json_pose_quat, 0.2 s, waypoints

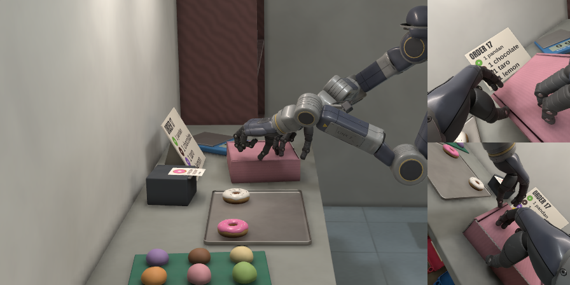R 504 -26 65, 26 11 -96, 88 39 28, 67, tips 15 6 125, 24 87 125, 6 89 125, -10 40 66, -21 39 59. L 626 28 91, 24 -35 -91, -84 39 -37, 43, tips 15 -18 124, 24 -75 126, 7 -76 125, -10 -41 66, -22 -39 60. Base. Camera 785 1883 618, -3 -97 -26, -100 4 -2
{"right": {"position": [0.504, -0.026, 0.065], "rotation": [0.079, 0.540, 0.830, 0.116], "gripper": 0.067, "thumb": [0.015, 0.006, 0.125], "index": [0.024, 0.087, 0.125], "middle": [0.006, 0.089, 0.125], "ring": [-0.010, 0.040, 0.066], "little": [-0.021, 0.039, 0.059]}, "left": {"position": [0.626, 0.028, 0.091], "rotation": [0.010, -0.505, 0.835, -0.217], "gripper": 0.043, "thumb": [0.015, -0.018, 0.124], "index": [0.024, -0.075, 0.126], "middle": [0.007, -0.076, 0.125], "ring": [-0.010, -0.041, 0.066], "little": [-0.022, -0.039, 0.060]}, "base": [0.000, 0.000, 0.000]}

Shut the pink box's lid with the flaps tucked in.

{"right": {"position": [0.504, -0.025, 0.059], "rotation": [0.072, 0.541, 0.831, 0.109], "middle": [0.006, 0.088, 0.127], "little": [-0.021, 0.040, 0.059]}, "left": {"position": [0.625, 0.029, 0.080], "rotation": [0.006, -0.506, 0.836, -0.213], "gripper": 0.062, "thumb": [0.014, 0.003, 0.124], "ring": [-0.010, -0.041, 0.065], "little": [-0.021, -0.039, 0.059]}}
